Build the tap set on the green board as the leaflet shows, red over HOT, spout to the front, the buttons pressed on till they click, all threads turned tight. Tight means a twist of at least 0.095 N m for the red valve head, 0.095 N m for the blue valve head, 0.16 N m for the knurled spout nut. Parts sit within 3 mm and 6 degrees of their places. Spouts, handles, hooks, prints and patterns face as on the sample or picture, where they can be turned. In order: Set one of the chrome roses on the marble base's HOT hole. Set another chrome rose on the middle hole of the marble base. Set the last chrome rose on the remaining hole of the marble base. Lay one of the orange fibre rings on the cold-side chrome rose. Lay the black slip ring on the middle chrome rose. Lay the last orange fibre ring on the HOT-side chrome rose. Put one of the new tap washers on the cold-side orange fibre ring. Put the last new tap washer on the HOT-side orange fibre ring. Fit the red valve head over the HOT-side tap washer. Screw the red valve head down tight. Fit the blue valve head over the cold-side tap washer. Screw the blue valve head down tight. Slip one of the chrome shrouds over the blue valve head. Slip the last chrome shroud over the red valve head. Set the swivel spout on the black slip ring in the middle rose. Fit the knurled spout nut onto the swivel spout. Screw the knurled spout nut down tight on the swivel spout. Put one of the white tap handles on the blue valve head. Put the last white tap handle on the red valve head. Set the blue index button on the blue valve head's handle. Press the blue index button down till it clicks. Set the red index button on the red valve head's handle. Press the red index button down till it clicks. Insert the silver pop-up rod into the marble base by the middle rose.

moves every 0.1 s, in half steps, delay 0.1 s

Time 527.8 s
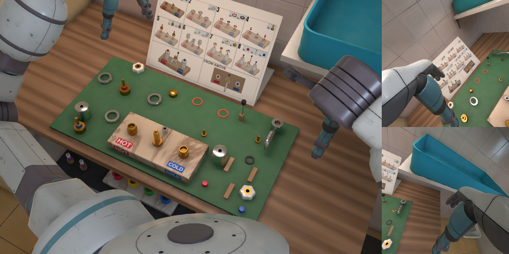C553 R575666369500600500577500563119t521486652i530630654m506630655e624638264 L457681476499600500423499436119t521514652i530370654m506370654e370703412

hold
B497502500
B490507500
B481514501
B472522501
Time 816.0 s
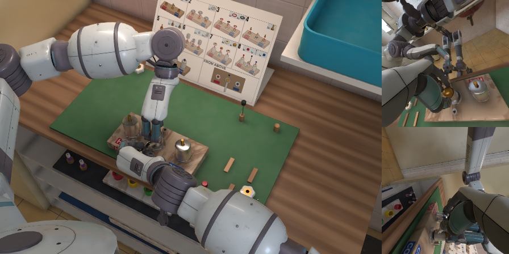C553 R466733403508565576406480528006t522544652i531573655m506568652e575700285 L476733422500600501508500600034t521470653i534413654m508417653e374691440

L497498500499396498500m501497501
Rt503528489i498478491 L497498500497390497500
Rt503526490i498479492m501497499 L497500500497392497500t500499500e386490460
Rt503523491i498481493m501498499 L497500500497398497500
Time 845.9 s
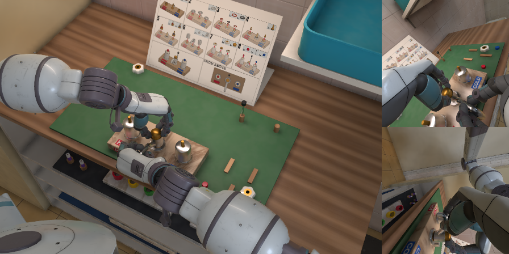C553 R465733401509565576406481527007t522543653i529573654m506568652e575704285 L474734421500600501411500455018t519463653i535424655m508425654e336689426

Ri500482493
hold
hold
Lt499470490m501515493
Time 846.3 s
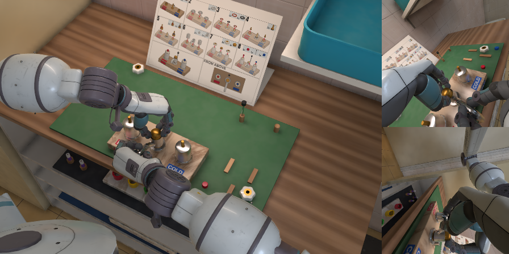C553 R465733402512565575407480532007t522543653i529573654m506568652e574707287 L475734421500600500410500456018t519463653i535424655m508425654e336689426

R500498497500498500500
R503498495500492500500 L500500497498500501500
R509498492498486501500 L500500497498498501500
R512498490498482501500 Lt499471490i496516493m500514493
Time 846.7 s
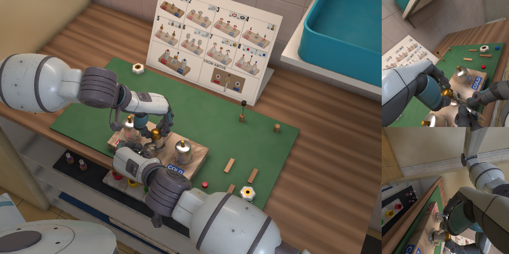C553 R465733402510565576406481529007t522543653i529573655m506568652e575704285 L474734421500600500411500455019t519463653i535424655m509425654e337689426

R515498490500482500500 Lt499472491i496516494m500513494
R512498493500488500500t503517495m500496498
Lt499472490
Lt499471490i496517494
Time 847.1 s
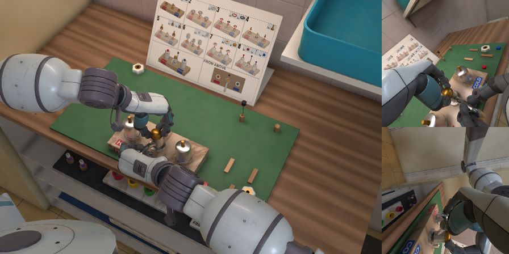C553 R466733401502565576404480520007t522544653i529574655m506568652e576696283 L474734421500600500411500454019t519463653i535424655m509425654e337689426

L502500496
R502498496500500500500t502515495i500482493m500497498
R496498495500506500500 L502500496499504498500
R492498499500514500500 L503500497499506498500
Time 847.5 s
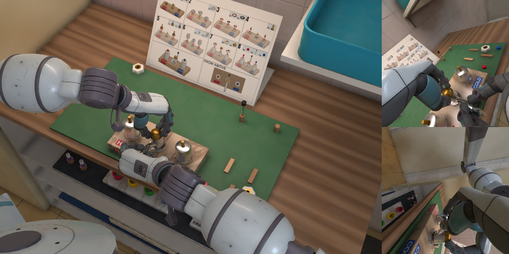C553 R467733401503565576404480520007t522544653i530574655m506568652e576698283 L474734421500600501411500454019t520463653i535424655m509425654e337689426

R486498502500518500500 L503500497497506500500
R486498502500516500500
R490498501501510502500t502519494i499483493
hold
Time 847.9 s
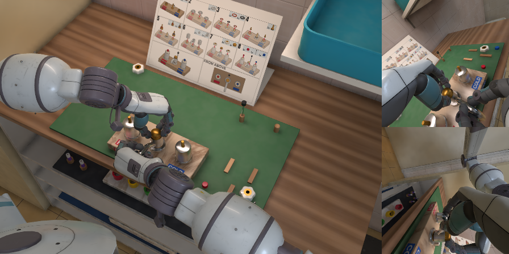C553 R465733402512565575407481532007t522542653i530572654m506567651e574708286 L474734421500600500410500456019t519464653i535424655m509425654e336689426

Rt503520493
hold
L500500497500500500500
R499496496500500500500 L502500499500490500500e504492505
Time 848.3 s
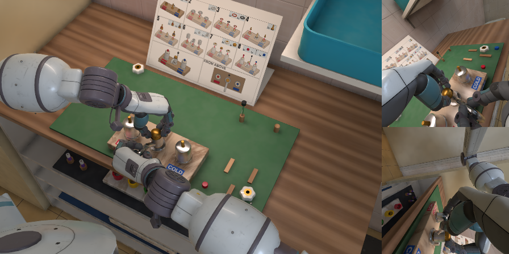C553 R464733402512565575407480532007t522543653i530572654m506567651e573708287 L475734421500600500410500456019t519463653i535424655m509424654e336689426

R498496494500502500500 L502500499497480500500
Rt503521493i499482493m501497499 L502500499497484500500
hold
hold
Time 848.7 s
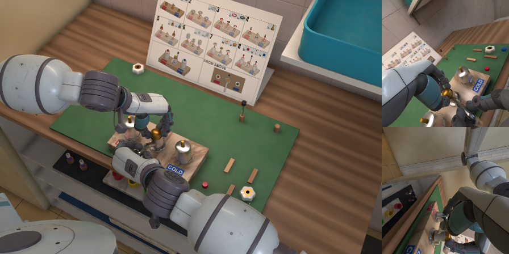C553 R465733402513565575408480533007t522543653i529572654m506568651e573709287 L475734421500600500415501447018t516463653i535425654m509424655e338688427

R505496493500488500500 Lt503472490
R512498490500478500500
R518498487498474501500t503519494i501482493
R521498488498474501500
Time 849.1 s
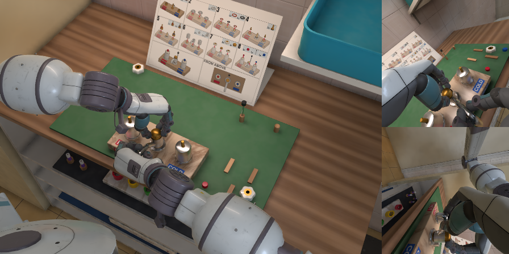C553 R465733401506564576405480524007t521543653i528573655m507569652e576699283 L475734421501600501416501446019t517464653i535425654m509424654e338688427

R519498489498476501500t503517494i501482493 Lt503470490i496517494
R518498487497476500500t502516495i500482493e498352491 L500500497t502469489i495517493m499514493
R518498490499484498500e492376496
R512498493500494500500
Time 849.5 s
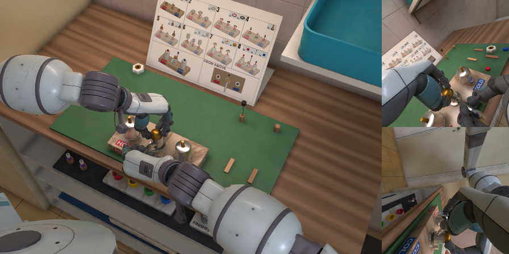C553 R468733400494565576402480510007t522544653i530574655m507569652e577681281 L474734421500600501416501446019t519464653i535424655m509425654e338688427

Lt501467488i497520493m500515493
Rt502515495m500497498 Lt501466487i497521492m500516492
R500498494
R494500492497504500500 L502500499498508501500
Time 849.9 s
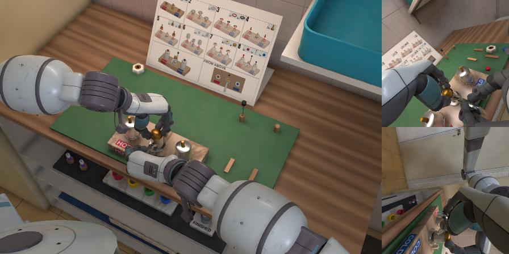C553 R469733400493565576402480507007t522544653i530574655m507569652e576674281 L474734421500600500416500446019t520463653i535423655m508425654e338689427

R489500496497512500500t502516495i499481493 L503500497498516501500
R486500499500518500500t502518495 L503500497499520498500
R483498501500522500500t503519494i499482493m500497499e494636508 L502500496499524498500
R480498504500526500500i499483493e483626520 L502500496499526498500
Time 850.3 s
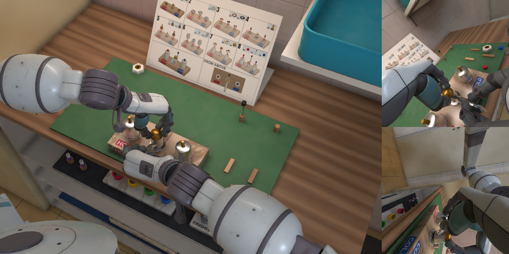C553 R468733400500565576403481517007t521542653i530572655m507568651e577697282 L474734421500600501411500454019t520464653i534423655m508426654e336688426

R478498505501528502500i499485493e475602529 L502500496497520500500t500467488m500514493
R478498508503526500500t503519494i499485494m500499500 L502500496497512500500
R484498506503516500500
hold
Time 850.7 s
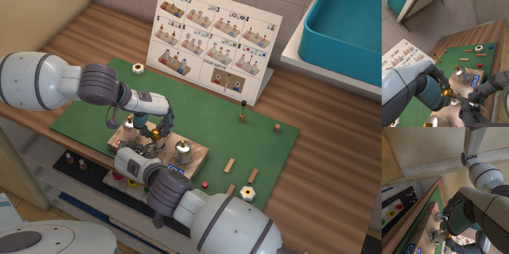C553 R464733402514565574408481535007t521541653i529571654m507567651e572713287 L475734421500600500407500465018t519464653i534424654m508426654e335688425

R497498500501502502500 Lt501468489i496519493
hold
Rt503518494i500486494 Lt502469489
R502498499500496500500 Lm500513493
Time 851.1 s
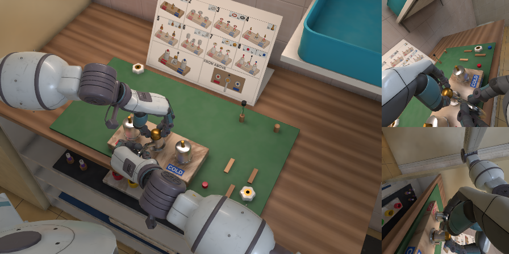C553 R464733402515565574409480536007t521542653i529571654m507568651e572714288 L475734421500600500406500465018t518464653i534424654m508425654e335688425

R506498495500488500500
R511498491500480500500m500498499
R517498489500474500500t503518494i500483493m500497498
R519498489500472500500t503519494i499481493m500496498
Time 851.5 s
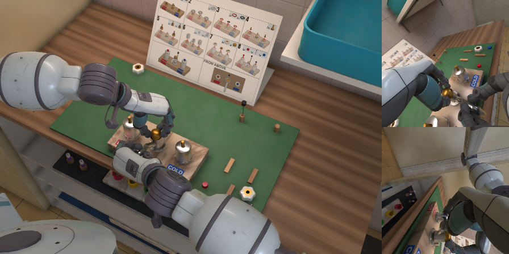C553 R465733401508565576406480527007t522543653i530574655m507568652e575705284 L475734421500600500406500465018t518463653i534424654m508425654e335688425

R522498486498472501500t503519494i499480492
R522498486498474501500t502520493i499479491e510380481 Lt502468488i496520492
R516498491t503519493m500495497e504418489
Rt503518494i501479492e502462493 Lt507471490i496521492
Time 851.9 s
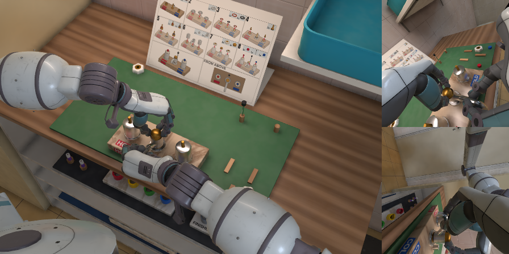C553 R468733400494565576402480510007t522544653i529575655m506569652e578686280 L475734421500600500406500465016t515461652i534423655m508427653e335688425

hold
R503498495 Lt507470489m501512494
hold
hold
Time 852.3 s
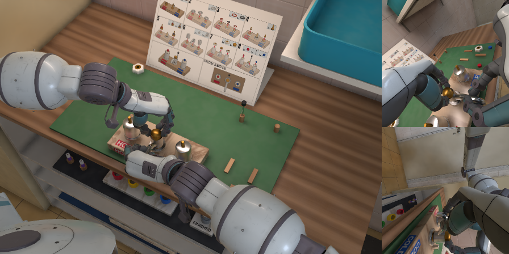C553 R469733400494565576403480510006t523544653i531574655m506568651e578685280 L474734421500600500406500465016t516462652i534423655m508427653e335688425

R493500495499506498500 L502498493500512500500t506470490m500510496
R486498499499516498500 L502498493500520500500
R483498501500522500500 L502498493498524501500
R481500503501522502500 L502498493497524500500t505471490m500508496
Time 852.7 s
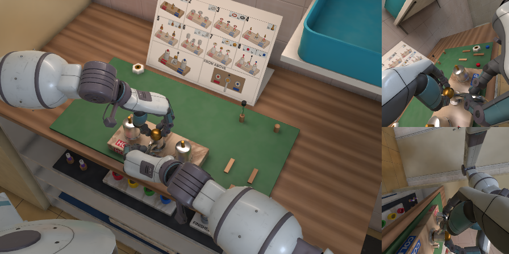C553 R468733400500565576403481517006t523543653i531572654m506567651e577698281 L475734422500600501404501472016t517462653i534423655m509428653e335688425

R480498504501522502500t501520493m500498499 L502498493497518500500
R481498505500522500500 L501498492497512500500t504473491i497520493m500506497
R485498504500514500500
Ri498484493
